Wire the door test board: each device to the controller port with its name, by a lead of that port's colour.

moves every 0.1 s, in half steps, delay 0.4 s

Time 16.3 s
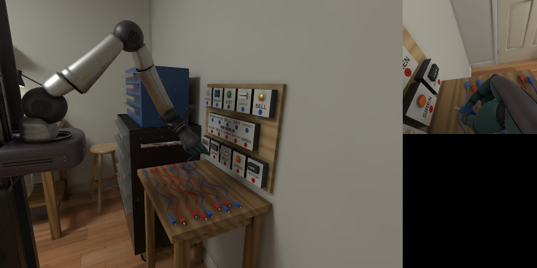C512 R505564465566569531527517405000t515537624i516560625m506545562r490543556l478542551e431455432

R514412599508462503500
R527426593507468505500
R539448580505476503500t503511497i501488496m500500501
R545468564504484502500t503509497i501489496
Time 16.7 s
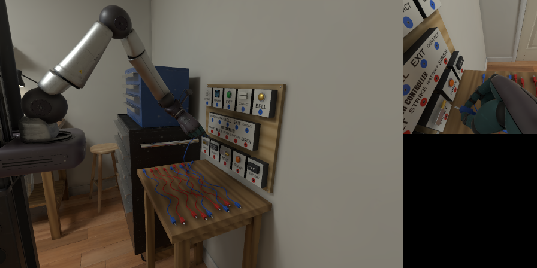C512 R503548481555568548548522415000t515537624i516560625m506545562r490543556l478542551e424447427

R543484545503490500500t503512496i502487495
R535492528t502510497i501489497
R522498513
hold
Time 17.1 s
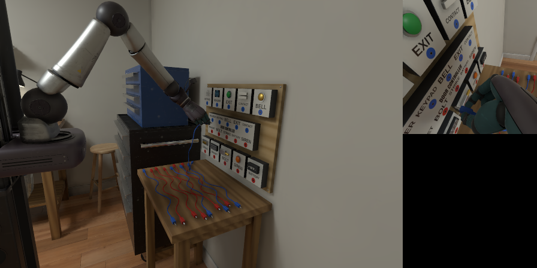C512 R508539496545568558560525424000t516537624i516560625m506545563r490543556l478542551e425448426

Ri502489496
hold
hold
hold
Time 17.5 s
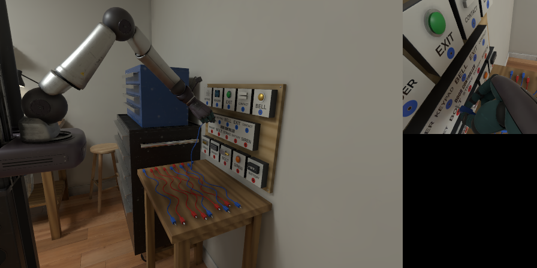C512 R512538500544567559561526425000t516537624i515560626m506545563r490543556l478542551e428451428

hold
hold
R503498500
R507498505
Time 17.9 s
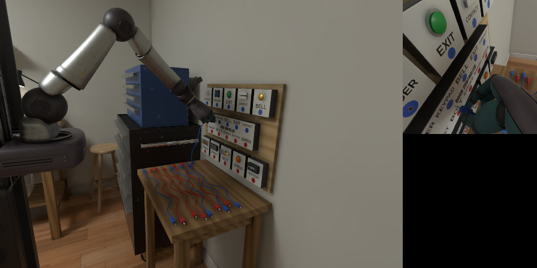C512 R513538500544567559561526425000t516537624i516560625m506545563r490543556l478542551e428451428

R511498507
R511500507502500499500
R510500505
R508504503
R508506503
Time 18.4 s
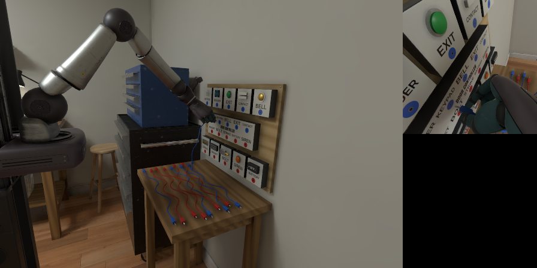C512 R513538500544567559561526425000t516537624i516560625m506545563r490543556l478542551e429452428

R510508502
R510504502
R510500502
hold
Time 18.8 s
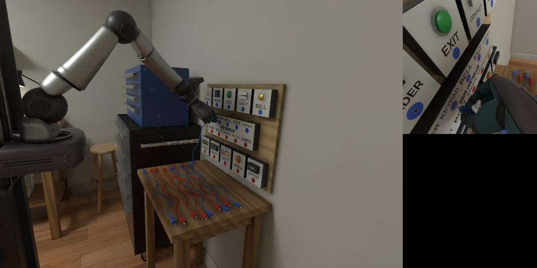C512 R515539501544567560561526425000t516537624i516560625m506545563r490543556l478542551e430453429

hold
Rt501511496i502488496
Rt501513495i502486495
Rt502516494i503483494
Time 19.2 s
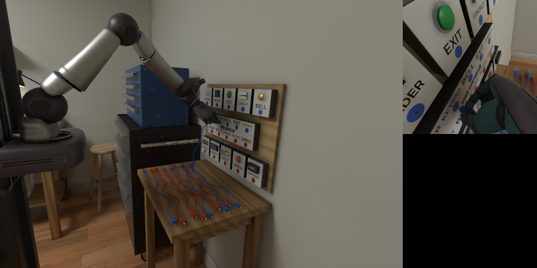C512 R517540502545567560561526425000t516537624i516560625m506545563r490543556l478542551e431454430

Rt503518494i503481493
Rt503520493i504479492
Rt503521491i504477490
R501498502t503523490i504475489
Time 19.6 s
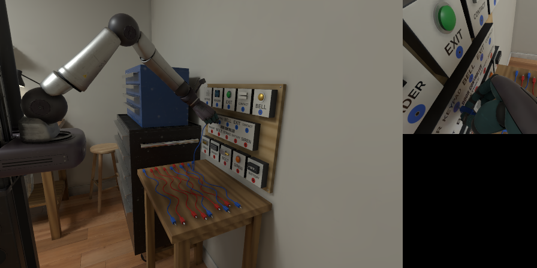C512 R517540502545567560561526425000t515537624i516560625m506545563r490543556l478542551e432454430

R504496507t504522490i503474488
R505496512
R507496515i504475489
R510498515
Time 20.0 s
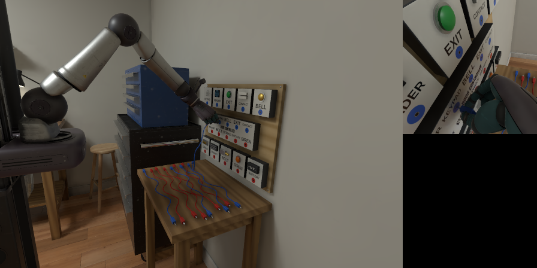C512 R517540502545567559561526425000t515539624i517560626m506545563r490543556l478542551e432454430

R511498516
R511496516
R514496517
R516498518t504523490
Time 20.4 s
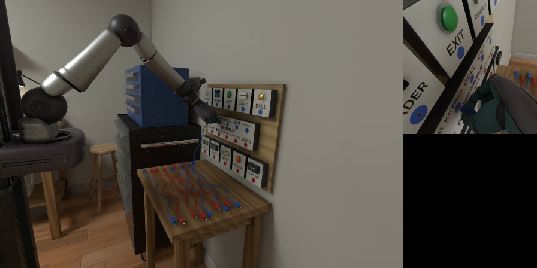C512 R518539503545567559561526425000t515539624i516560625m506545563r490543556l478542551e432455430

hold
hold
R510498515
hold
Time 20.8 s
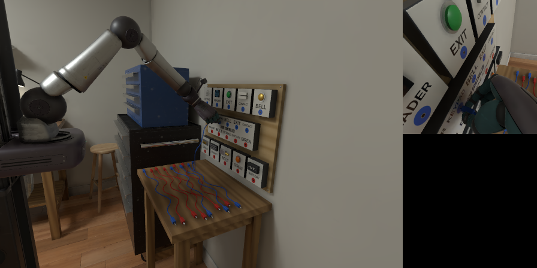C512 R519539504545567559561525425000t514539623i515560625m506545563r490543556l478542551e433456431

hold
hold
hold
R501498504500498500500t504517493i504480492
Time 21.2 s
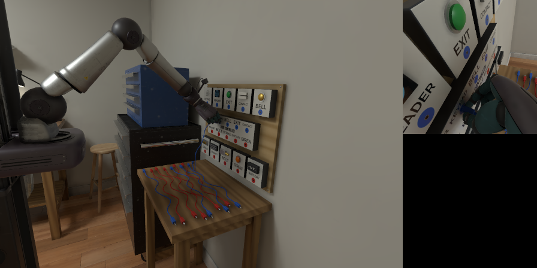C512 R520540504545567559560525425000t513539623i515560626m506545563r490543556l478542551e434457431

R497498497t501506498i501493498
R487494490t500499500i500501500
R471490485t500497500i499503500
R449486478499490498500t499495500i499504500
R430482473497482497500t501492500i500503499m500498503r500498504l500498504
R425486477496470495500t502493501m500499504r500499503l500499503
R427494486495462494500i500500499m500499508r500498507l501498506
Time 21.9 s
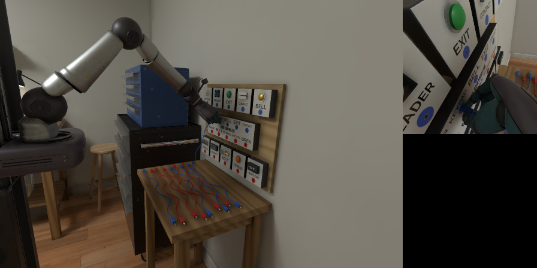C512 R519539504545568559561525425001t513538623i515563626m506545563r490543556l478542551e433455431

R435506492495456494500i500499500r500500504l501499503
R442514500495452494500m500500503r500500504l500500502
R446522507495452494500m500500502r500500502l500500502
R451528513496452493500m500500502r500500502
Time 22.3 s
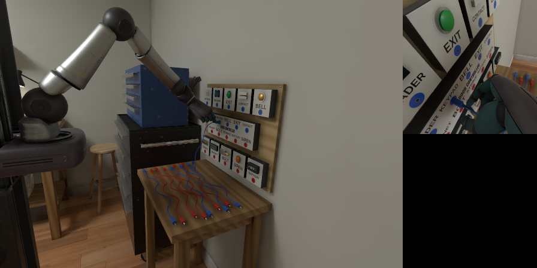C512 R508537501539568562569523431010t514530624i515566625m506544566r490542559l478540553e426448425

R456536519496452493500i500499500
R460542524498452491500m500500502r500500502l500500502
R462548530498452491500m500500502r500499501
R466554534498452491500r500499501l501500501
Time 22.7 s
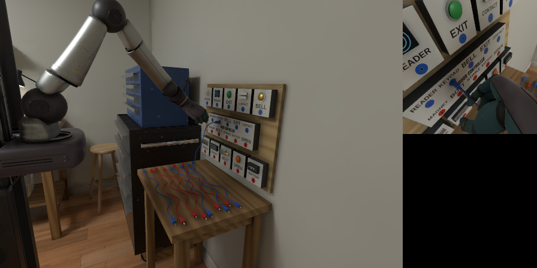C512 R499540502525568569585518451011t515529624i515566625m507543571r490541564l478540557e422445422

R470558539498450491500
R471562540501450492500
R473570542502450490500
R474578541502452490500
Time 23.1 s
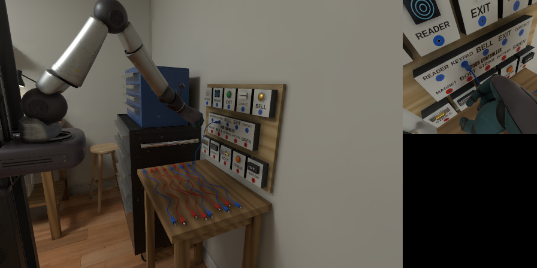C512 R492547506509569572596513475010t515529624i515565625m507543573r490541565l478540559e429449420

R476594539502454490500
R482608537502454490500
R493622538503458492500
R507626536503462492500
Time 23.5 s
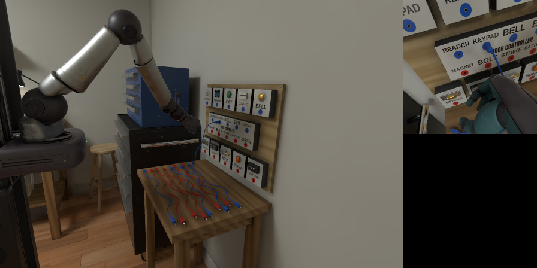C512 R487558513493570571600508502010t515529624i515565625m507543574r490540566l479540559e443462414

R520626536505470493500
R529622533503476495500
R533610530502484496500
R531598524500488497500
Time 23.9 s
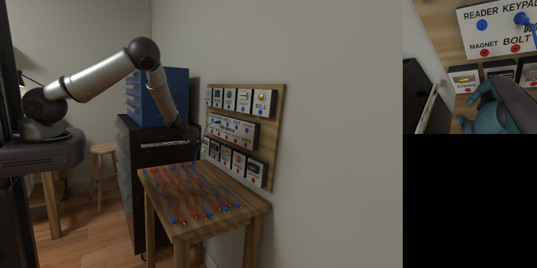C512 R484575520478570568596504527010t515529624i515565625m507543574r490540566l479540559e457485410

R526578518
R520560512
R514536507
hold
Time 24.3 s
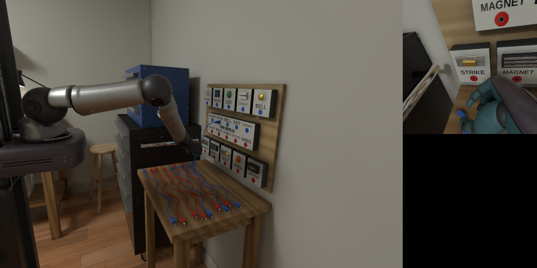C512 R488594525471569566592500540010t515529624i515565625m507543574r490540566l479540559e463510410

hold
hold
hold
hold
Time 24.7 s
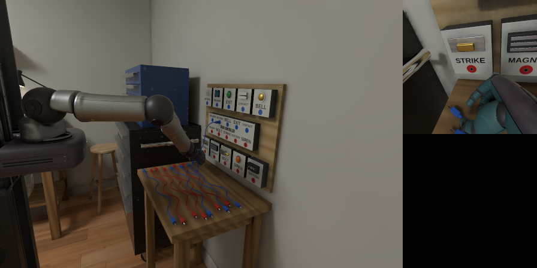C512 R492604527470570565591500542010t515529624i515565625m507543574r490540566l479540559e463519411

hold
hold
R497496500
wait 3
R494500508500514500500
R487500516500528500500
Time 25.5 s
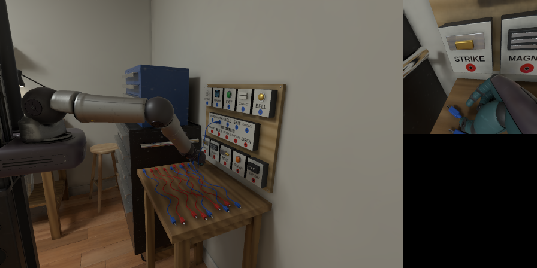C512 R492604528470570565591500541010t515529624i515565625m507543574r490540566l479540559e463519411

R481500524500540500500e490464569
R482500526502544499500e487470574
R481500524500546500500
R483502523500544500500
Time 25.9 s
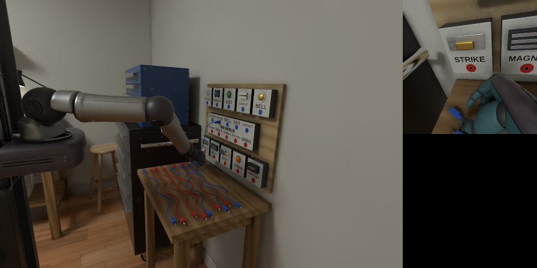C512 R491604529474569567593500536010t515529624i515565625m507543574r490540566l479540559e463517414

R485514516500532500500
R491528508
R496532501
R499526498
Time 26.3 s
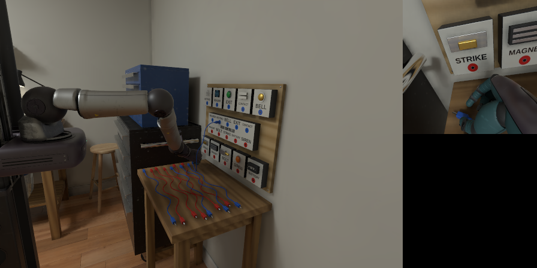C512 R489604534491569572599500512010t515529624i515565625m507543574r490540566l479540559e461512426

hold
R499506498
hold
hold
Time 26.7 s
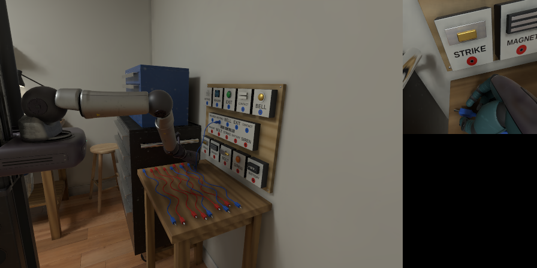C512 R488609535497569572600500504010t515529624i515565625m507543574r490540566l479540559e460515430

Rt499504500i500496500
hold
Rt499505500i500496500
Rt499505500i500495500
Rt498505500i500495500
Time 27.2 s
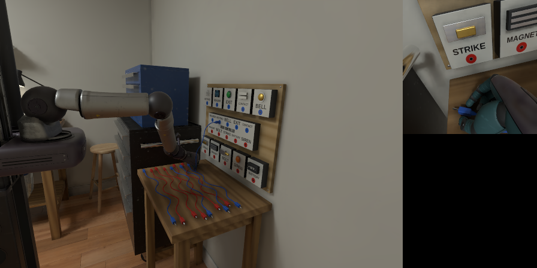C512 R488609535497569572600500504010t516529624i515564625m507543574r490540566l479540559e460516430

Rt499505500i501494500
Rt499506500i501493500
Rt499506498i501493498
Rt500513495i502486495m500500498r500500498l500500498
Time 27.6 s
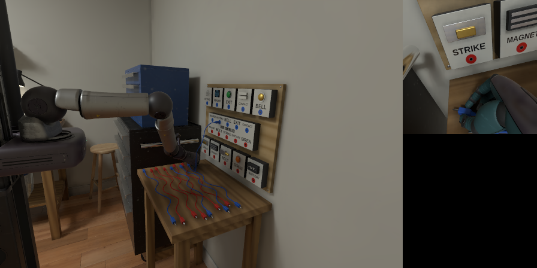C512 R489609535497569572600500504002t516534625i516560626m507543574r490540566l479540559e460516430

Rt500521493i503479492m500500497r500500497
R496498498t500521493m500500497l500500497
R489482493498502501500m500500497r500500497
R481460487498504501500m500500497r500500497l501501498
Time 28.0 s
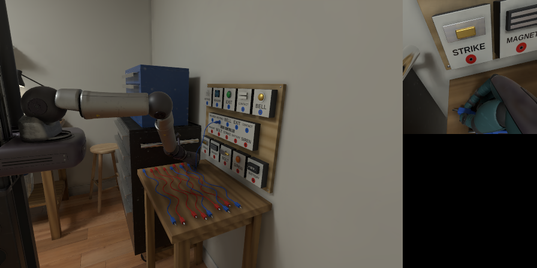C512 R488609535497569572600500504000t517535625i516558626m507543574r490540565l479540559e460516430

R465432477500512506500t501517494i503482493m500500497l501501498
R453412467499522508500t500512496i502487496m500500497r500500497l501501498
R442400460499532514500t500511497i502489497m500500497l500500498e485398495
R440394457497540518500t500513496i502487496m500500497r500501497l500500498e479396497
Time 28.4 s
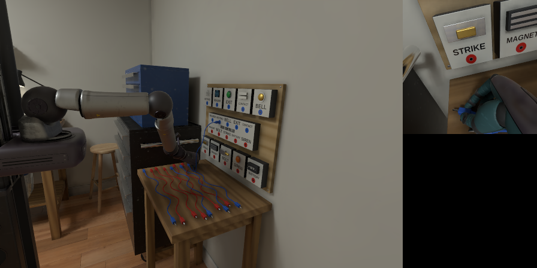C512 R488609535497569572600500504000t516537625i516558626m507543570r490540562l479540556e460515430

R445392460498544520500t501514496i503485495m500500497l500500498e475398495
R456388464500546521500t501516495i503483494e471400493
R470384471500546521500t501518494i503481493m500501498r499501498l500501499e468408493
R480378477503548521500t502520493i503480492l500501499e467414489
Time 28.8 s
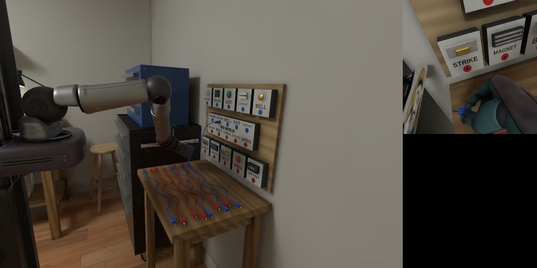C512 R480593529504569572599507488000t515536625i516558627m507543566r490540559l479541553e458498429

R491374484504548520500i504479492e467422486
R498372489505548522500m500501499r500501499e469430485
R506370492507546520500e470438486
R512370495508546519500t506519493e473446487
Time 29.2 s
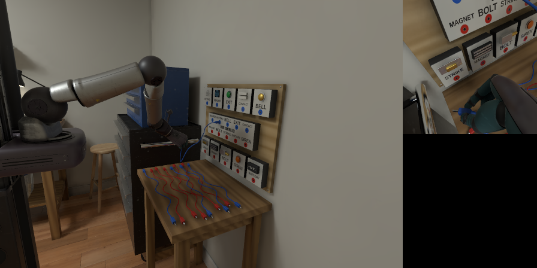C512 R474575524514570570591518463000t515536625i516558627m507544564r490542556l478541552e453482428

R517370498510546518500t507517494i492485493r500501500
R523370502511548519500
R528370505513546518500t508512496i492487494
R535372507514546517500t510510497i497485494
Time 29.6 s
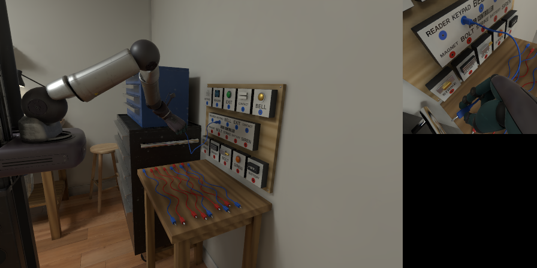C512 R476554523525570567576529442000t509542623i528552626m507545563r490542556l478542551e448472425

R546378513515544514500t511510498i500485495
R554390520515542514500t509509498i502488496
R562414526513534510500t507511497
R564440529509526508500t505515495i502487495
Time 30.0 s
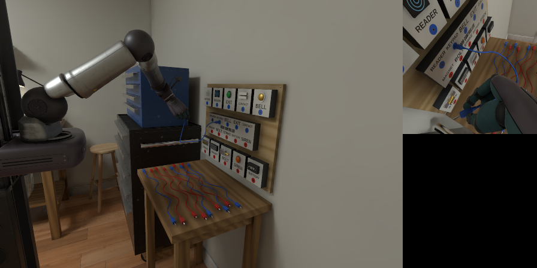C512 R481534523535568564555540427000t505539623i516557626m507545563r490543556l478542551e444466425

R560468527505516503500t504517495i502485495
R548486522t504518494i502483494
R532494512t505519494i503481493
R515496505t505512497i503486495
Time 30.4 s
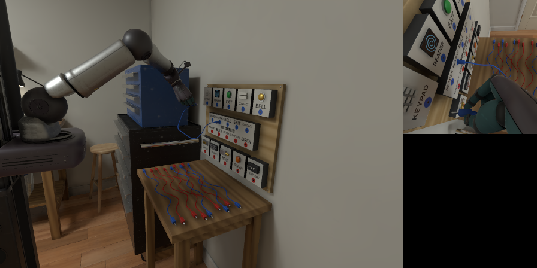C512 R490518527543567561536549421000t508537624i516557626m507545563r490543556l478542551e442466431

Rt507509498i502489496
Rt508509498i499491497m500500501
hold
Rr500500501
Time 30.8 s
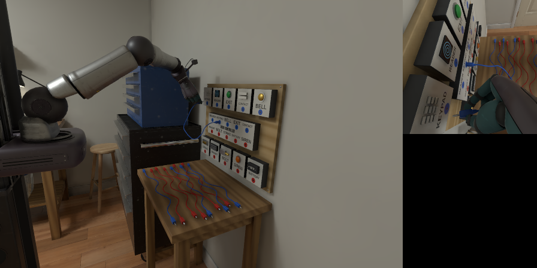C512 R497517531545566560533550420000t505539623i519555626m507545563r490543556l478542551e443469436

hold
hold
R499498496
hold
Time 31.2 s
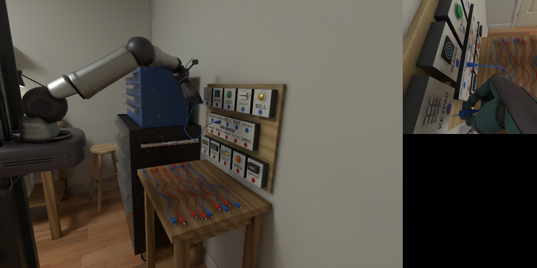C512 R497517531545566560533550420000t506538624i517557627m507545564r490543556l478542551e443469436

hold
R499498496t506509498m500499501l500500501
Rt506508499i500490497r500499501
Ri500491497m500499502l500499502
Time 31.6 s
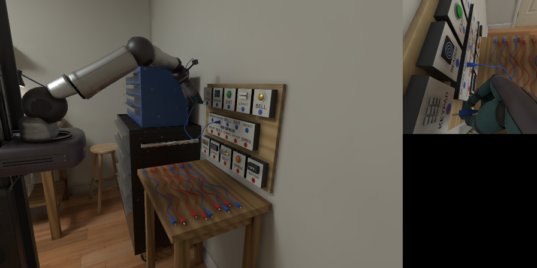C512 R497517531545566560533550420000t507538624i517557627m507545564r490543557l478542551e443469436

Rt506508498r500499502l501499502
Rm500500502
Ri502492498
Rt505509498m500500502r500500501l500500501
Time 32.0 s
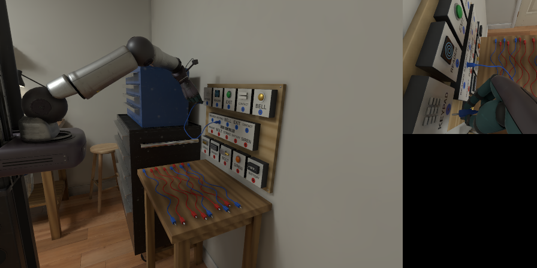C512 R497517531545566560533550420000t507536625i516557627m507544565r490542558l478541552e443469436

hold
hold
hold
R502496499498506507500
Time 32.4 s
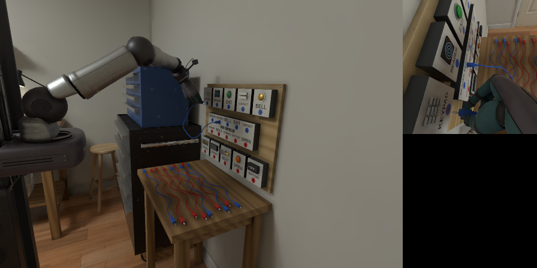C512 R497517531545566560533550420000t509536625i517557627m507544567r490542559l479541554e443469436

R506492500493512514500
R508490503490516519500
R508492503487516519500
R505498503490512513500
R507502502
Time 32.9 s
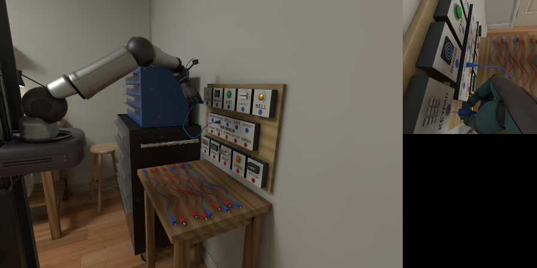C512 R497517531545568558530550418000t509536625i517557627m507544568r490542560l478541554e442470438

R507506502
R507508502
R507504502
R508502501
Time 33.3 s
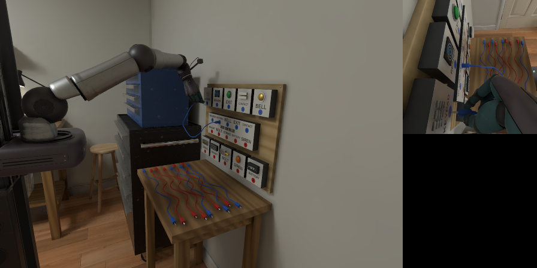C512 R499516532543575551519547414000t509536625i517557627m507544568r490542560l478541554e440475446

R508498501
hold
Rt505509498i501490497
Rt504510497i501489496m500500499r500500499l501500499
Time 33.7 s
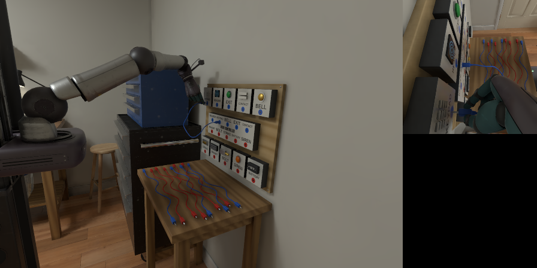C512 R500517532542575550519547414000t508537624i517557627m507544568r490542560l478541554e440476448

Rt504510497i501488496m500500498
Rt503511497i501487495m500500497r500500498l500501498
Ri502486495m500500497r500501498
Rr500501498l500501498
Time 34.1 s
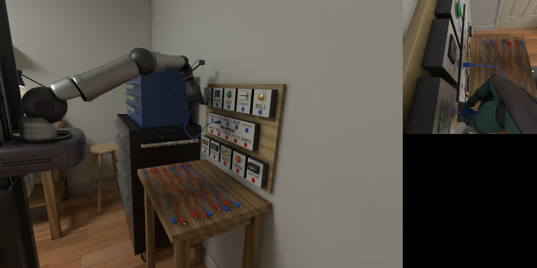C512 R500518532542575550519547414000t508537624i517558627m507544568r490542560l478541554e440476449

Rm500501498r499501498
Ri501488496
Rt507508498i500491497
Rt508507499i500493498m500499502r500499501l500499501
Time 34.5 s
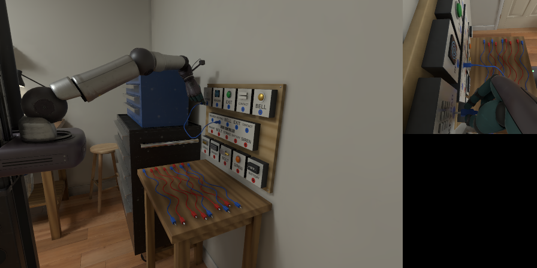C512 R501518532543575550519547414000t506538624i517557626m507544564r490543558l478541552e440477449

Rm500499503r500499502l501499502
Rm500499504r500499503l501499503
Ri501491498
Rt506508498i501490497
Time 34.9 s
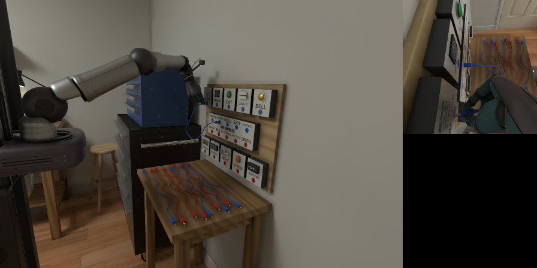C512 R501517533543575550519547414000t506537624i517557626m507545563r490543557l478541551e440476449

Rt505509498i501489496
R499498496t505511498i501488496m500500499r500500499l500500499
R493498495t505512497i502488496m500500497r500501498l500501498
R488498492t506510498i501490497
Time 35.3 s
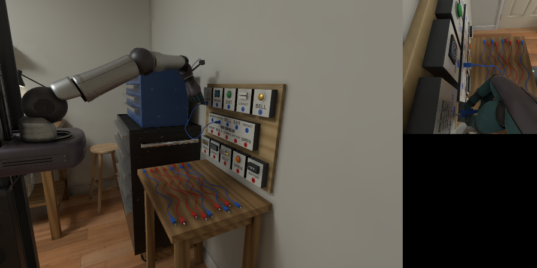C512 R501517533543575550519547414000t507537624i516557627m507544567r490542560l479540554e440476449

R482498489t507507499i501492498m500500499r500500499
R481498487m500500501r500499501l501499501
Rm500500502
Rm500500502r500499502l501499502
